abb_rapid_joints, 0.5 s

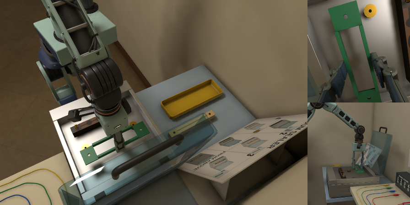R joints 31 33 23 97 -15 54 -85, 521 -126 180, -1 1 -100, -99 15 2, 49. Torso joints 364. Base. Camera 820 -252 805, -43 39 -81, 63 77 4
MoveAbsJ [31.3,32.8,22.5,97.1,-14.5,53.9,-84.6], vmax, fine, tool0;
g_MoveTo 48.7;
Set_torso [363.9];
Set_base [0.0,0.0,0.0];

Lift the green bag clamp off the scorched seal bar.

MoveAbsJ [29.7,38.3,20.6,97.6,-16.9,47.6,-83.0], vmax, fine, tool0;
g_MoveTo 39.6;
Set_base [-0.1,-0.1,0.0];
